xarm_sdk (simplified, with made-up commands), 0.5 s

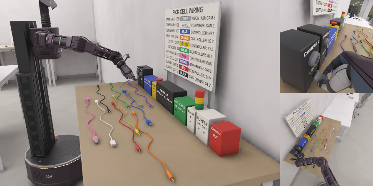R 672 -250 47, 51 14 -85, 26 -97 0, 6, tips 14 27 105, 13 52 105, 6 38 53, -9 36 47, -18 35 43. Base. Camera 664 -1749 417, 3 95 -30, 100 -4 -2
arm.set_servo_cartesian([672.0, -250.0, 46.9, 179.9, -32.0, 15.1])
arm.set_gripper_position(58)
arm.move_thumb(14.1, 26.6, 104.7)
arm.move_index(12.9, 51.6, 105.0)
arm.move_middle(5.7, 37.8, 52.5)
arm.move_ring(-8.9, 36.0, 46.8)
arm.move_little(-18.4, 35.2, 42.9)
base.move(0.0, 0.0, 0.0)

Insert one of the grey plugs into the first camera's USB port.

arm.set_servo_cartesian([676.3, -249.1, 47.2, 179.7, -32.1, 15.2])
arm.set_gripper_position(0)
arm.move_thumb(16.0, 41.3, 100.1)
arm.move_index(14.9, 38.8, 100.5)
arm.move_middle(5.7, 37.9, 52.5)
arm.move_ring(-8.6, 35.8, 46.8)
arm.move_little(-17.9, 34.5, 42.7)
base.move(0.2, 0.2, 0.0)
